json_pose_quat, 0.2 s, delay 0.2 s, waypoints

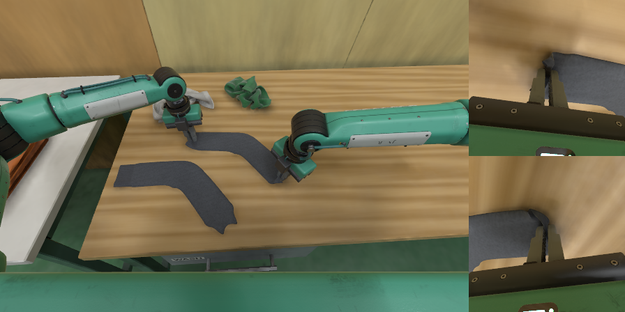R 461 -144 814, 11 7 -99, -81 -57 -13, 5. L 613 145 814, 0 -12 -99, 4 -99 12, 7. Base. Head 0 52. Camera 129 0 1333, 61 0 -79, 0 -100 0
{"right": {"position": [0.461, -0.144, 0.814], "rotation": [0.055, -0.887, 0.458, -0.031], "gripper": 0.005}, "left": {"position": [0.613, 0.145, 0.814], "rotation": [0.061, 0.998, 0.022, -0.001], "gripper": 0.007}, "base": [0.000, 0.000, 0.000], "head": [-0.001, 0.907]}

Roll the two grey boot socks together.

{"right": {"position": [0.466, -0.142, 0.813], "rotation": [0.065, -0.886, 0.458, -0.037], "gripper": 0.000}, "left": {"position": [0.613, 0.141, 0.812], "rotation": [0.075, 0.997, 0.018, -0.002], "gripper": 0.006}, "head": [-0.003, 0.907]}
